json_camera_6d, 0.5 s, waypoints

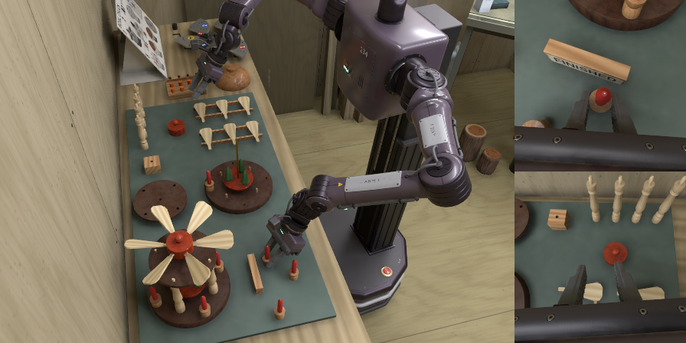R -211 -270 1545, -57 71 42, -36 -67 65, 36. L 30 244 1284, -50 77 41, -48 -63 61, 26. Base. Camera 1127, 0 -69 -72
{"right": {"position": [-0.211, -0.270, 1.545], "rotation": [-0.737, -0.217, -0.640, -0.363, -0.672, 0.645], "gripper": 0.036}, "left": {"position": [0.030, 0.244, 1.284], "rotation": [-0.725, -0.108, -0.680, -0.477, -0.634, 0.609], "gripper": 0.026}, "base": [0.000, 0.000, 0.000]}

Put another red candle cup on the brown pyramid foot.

{"right": {"position": [-0.211, -0.269, 1.545], "rotation": [-0.737, -0.216, -0.640, -0.363, -0.672, 0.645], "gripper": 0.036}, "left": {"position": [0.047, 0.211, 1.257], "rotation": [-0.733, -0.117, -0.670, -0.461, -0.640, 0.615], "gripper": 0.000}, "base": [0.000, 0.000, 0.000]}
